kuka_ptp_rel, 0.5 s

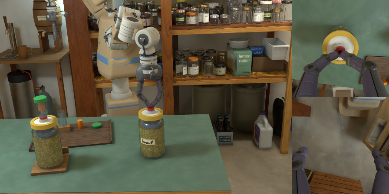R joints 154 23 -123 104 -74 53 72, 341 -225 298, 0 0 -100, 0 100 0, 126, tips 0 -74 146, 0 74 147. L joints 10 122 -78 43 -60 70 -141, -11 786 207, 0 0 -100, 100 1 0, 2, tips 0 8 146, 0 -11 147. Torso joints 474. Base. Camera 224 1935 668, -18 -92 -35, -98 20 -5

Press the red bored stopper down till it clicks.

R: PTP_REL {A1 0.00, A2 -0.10, A3 0.07, A4 -0.03, A5 0.00, A6 0.04, A7 0.08}
L: PTP_REL {A1 1.53, A2 -0.99, A3 0.32, A4 0.39, A5 -0.21, A6 -2.18, A7 0.23}
L: GRIP(0.0)
L: SET_thumb({thumb_x 0.0, thumb_y -4.7, thumb_z -1.7})
L: SET_index({index_x 0.0, index_y 5.7, index_z -2.5})
